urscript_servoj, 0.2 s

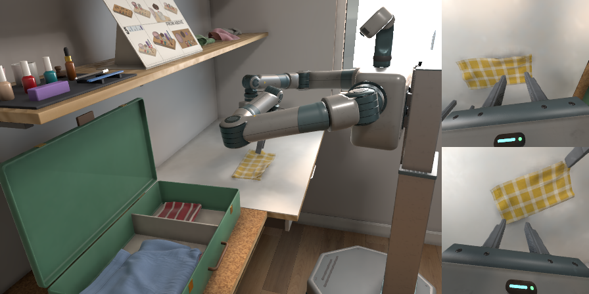R joints 82 22 -78 88 -96 93 -97, 650 -57 131, -1 9 -100, 30 95 9, 52. L joints 79 33 -80 129 71 -101 105, 514 117 131, 24 2 -97, -22 98 -3, 50. Torso joints 685. Base. Camera -126 1422 738, 51 -77 -38, -85 -52 -7
servoj([1.4284, 0.3840, -1.3695, 1.5415, -1.6675, 1.6308, -1.6938]) # right
rq_move(152) # right
servoj([1.3794, 0.5739, -1.3924, 2.2470, 1.2412, -1.7676, 1.8329]) # left
rq_move(155) # left
set_torso([0.685])
set_base([0.000, 0.000, 0.0000])

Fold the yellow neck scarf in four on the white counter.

servoj([1.4399, 0.3547, -1.3822, 1.5140, -1.6726, 1.6455, -1.7329]) # right
servoj([1.4117, 0.5482, -1.4325, 2.2305, 1.2488, -1.7545, 1.8061]) # left
rq_move(149) # left
set_base([0.000, 0.000, 0.0001])
